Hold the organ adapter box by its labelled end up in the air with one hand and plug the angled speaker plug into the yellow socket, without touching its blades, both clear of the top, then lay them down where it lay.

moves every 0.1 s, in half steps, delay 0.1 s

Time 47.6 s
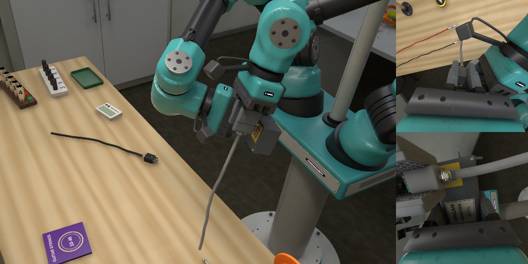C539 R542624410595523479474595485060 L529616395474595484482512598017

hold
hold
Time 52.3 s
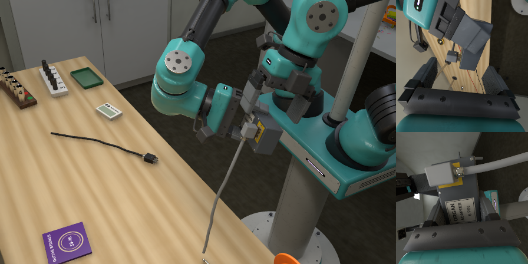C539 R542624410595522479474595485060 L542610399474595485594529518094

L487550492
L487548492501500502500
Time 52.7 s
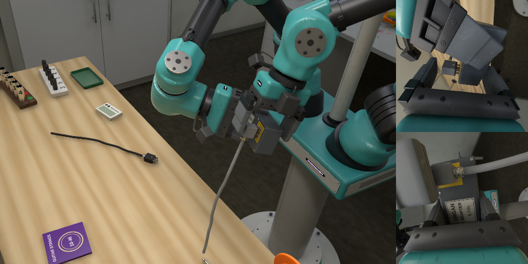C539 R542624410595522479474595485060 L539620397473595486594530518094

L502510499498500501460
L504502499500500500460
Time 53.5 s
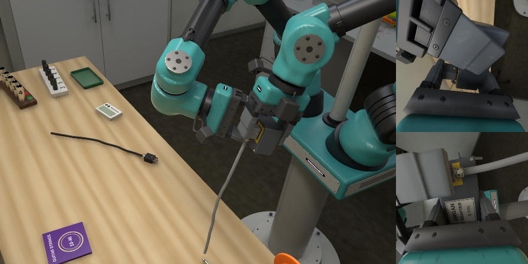C539 R542624410595523479474595485060 L540622397472595486594530518068

hold
hold
hold
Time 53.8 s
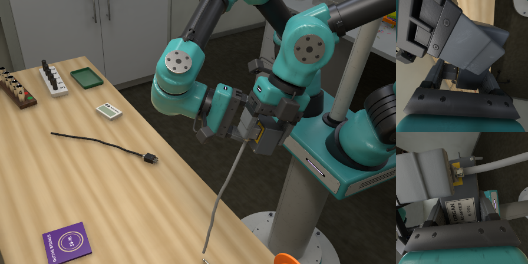C539 R542624410595523479474595485060 L540622397472595486594530518068

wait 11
L500502500500500503510
L500502500500500503508
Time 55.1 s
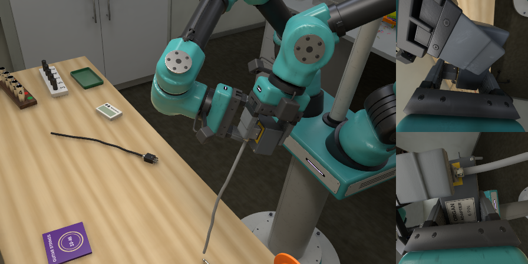C539 R542624410595523479474595485060 L540622397472595486594530518069

L500500500500500500500
hold
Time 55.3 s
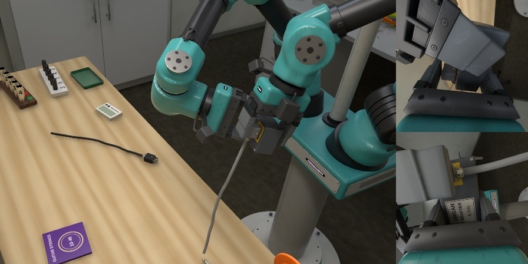C539 R542624410595523479474595485060 L540622397471595486593531518077

L501494502500500500519
L504484502
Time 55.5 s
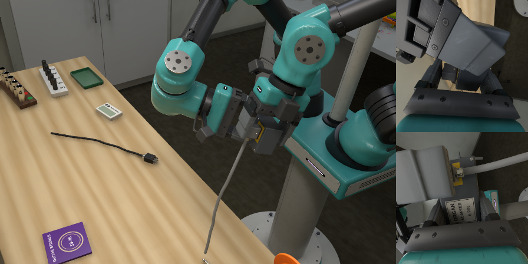C539 R542624410595522479474595485060 L540622397472595486593530518076

L509468506
L516448508
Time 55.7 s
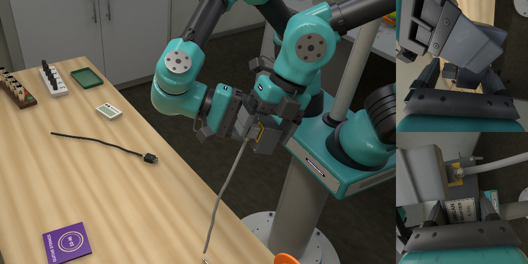C539 R542624410595522479474595485060 L540620397472595486593531518093

R496502501497498502500 L522434506
R488508504492494506500 L527436500
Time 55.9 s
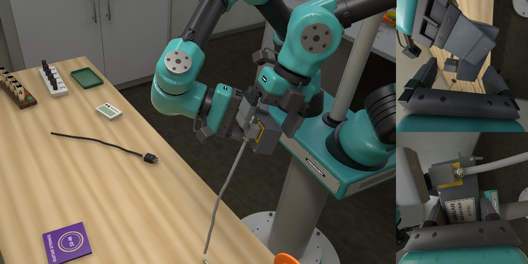C539 R542624410595523479474595484060 L542613398472595485593531518094

R475518506487486512500 L535452484
R460530510480476520500 L542472463
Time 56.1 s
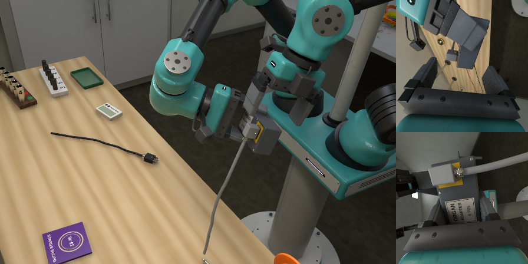C539 R541625410595524480472594482060 L544608398472595485593531518094

R447538512472470526500 L548488447
R442542513469468528500 L548496441
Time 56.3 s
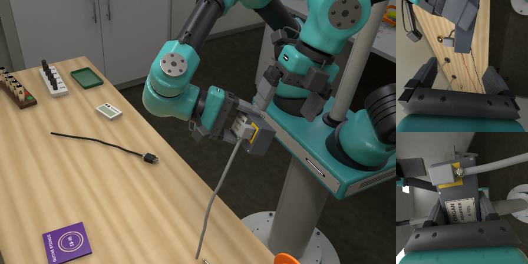C539 R537628411594530486468591473060 L549605394472595485593531518094

R441544514469466528500 L545500446
R438544514467464530500 L536500458
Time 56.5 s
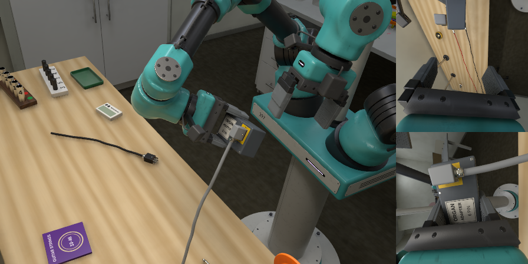C539 R530633413592538493463583458060 L554604388472595486593531518094

R438544514467464530500 L521500474
R438544514468466531500 L509500488
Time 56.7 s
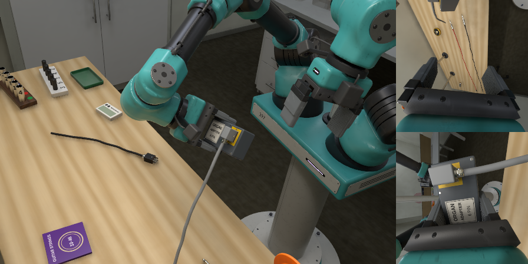C539 R522639415586550502461570440060 L559604383472595486593531518094

R437546512468466531500
R436544511467464530500
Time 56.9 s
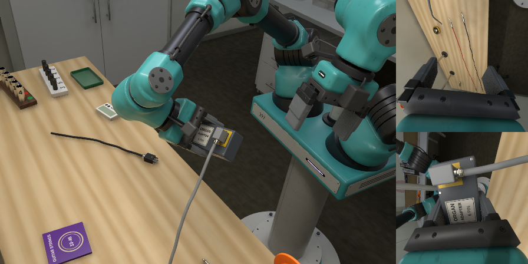C539 R517643416582558505461561431060 L560604382472595486593531518094

R436544511467464530500
R436544511468466531500
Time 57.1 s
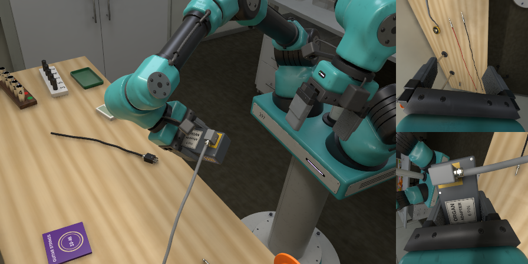C539 R508649417572569508467544417060 L560604382472595486593531518094

R434544509468466531500
R434542509467464530500
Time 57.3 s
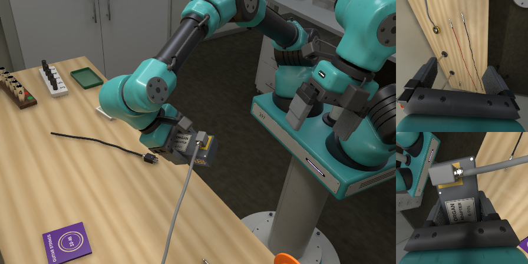C539 R503652418565576508471534410060 L560604382472595485593531518094

R437544510467466530500
R442548509470470527500
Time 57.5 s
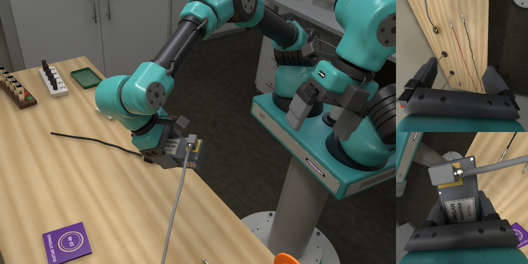C539 R496657419555583507481520404060 L560604382472595485593531518094

R452562506477476522500
R468582504485484514500
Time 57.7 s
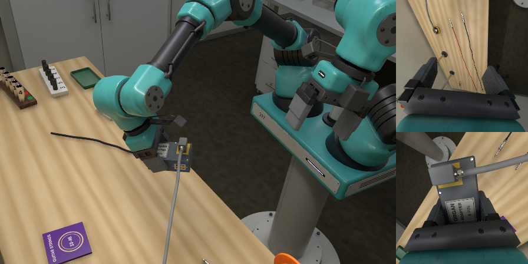C539 R489662420546589503491508401060 L560604382472595485593531518094

R481600502493492508500
R490610500
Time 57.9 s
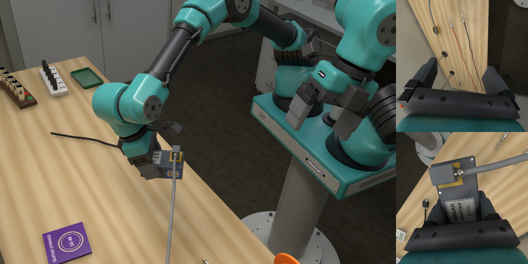C539 R486671421540591500497502400060 L560604382472595485593531518094

R496612501498498501500
R497614502
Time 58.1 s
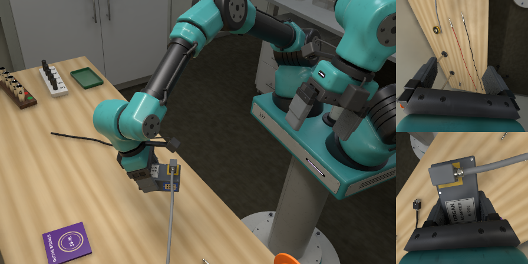C539 R485683421539592500498501400060 L560604382472595485593531518094

R497600500
R497580500
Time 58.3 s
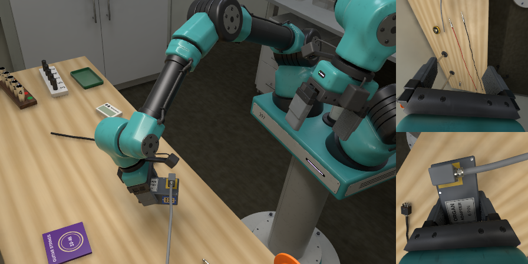C539 R484695421539592500499501400060 L560604382472595485593531518094

R497556500
R498536501
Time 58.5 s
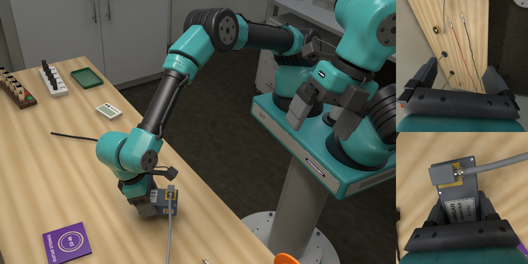C539 R484706421539592500499500400060 L560604382472595485593531518094

R500520500
R500508500
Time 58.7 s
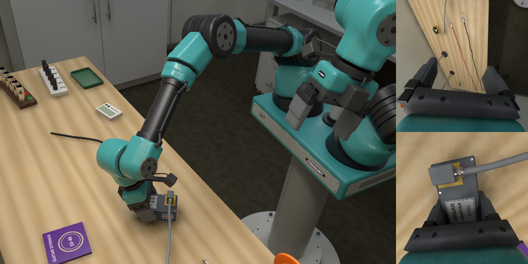C539 R484710421539592500499500400060 L560604382472595485593531518094

R500502500
hold
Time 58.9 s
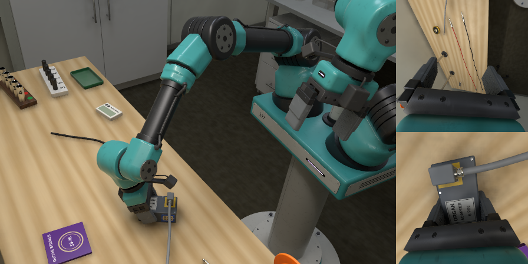C539 R484710421539592500499500400060 L560604382472595485593531518094

hold
R500502500501500502510
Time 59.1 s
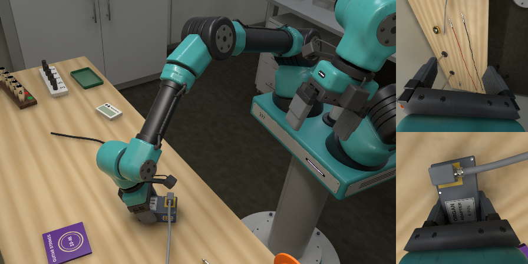C539 R484710421539592500499500400060 L560604382472595485593531518094

R500502500501500502508
hold
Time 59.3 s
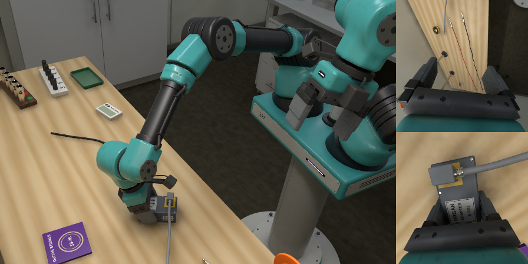C539 R484710421539592500499501400066 L560604382472595485593531518094

hold
R500496500500500500526
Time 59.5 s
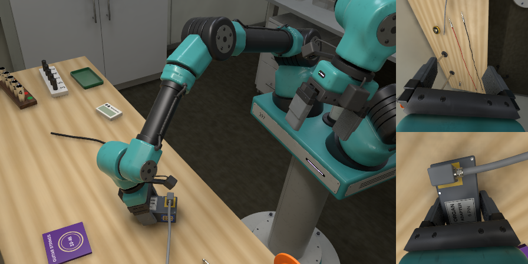C539 R484710421539592500499501400068 L560604382472595485593531518094

R500484500
R500466500
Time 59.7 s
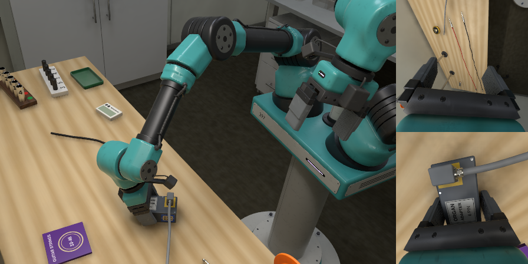C539 R484709421539592500499501400081 L560604382472595485593531518094

R500444500
R502428506
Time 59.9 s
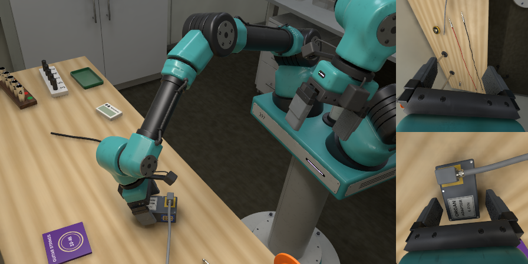C539 R484703421539592500499500400094 L560604382472595485593531518094

R503422518
R506422535
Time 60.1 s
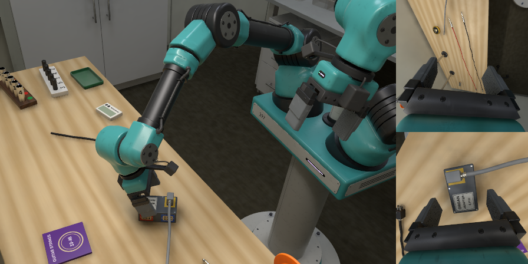C539 R484695422539592500499500400094 L560604382472595486593531518094

R512420556
R514422569
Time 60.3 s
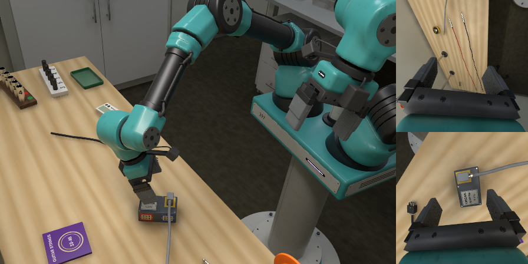C539 R485688426539592500499500400094 L560604382472595486593531518094

R512424576
R512426576
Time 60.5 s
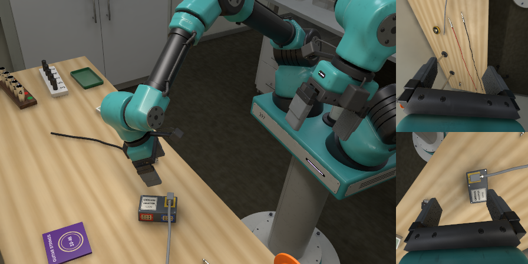C539 R487680434539592500499500400094 L560604382472595486593531518094

R513432570
R512446556
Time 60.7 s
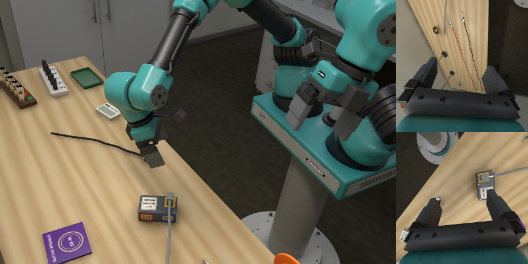C539 R488670444539592500499500400094 L560604382472595486593531518094

R506468535
R503486518
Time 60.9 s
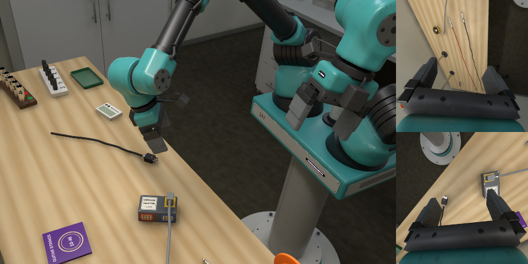C539 R489666448539592500499500400094 L560604382472595486593531518094

hold
R500498500
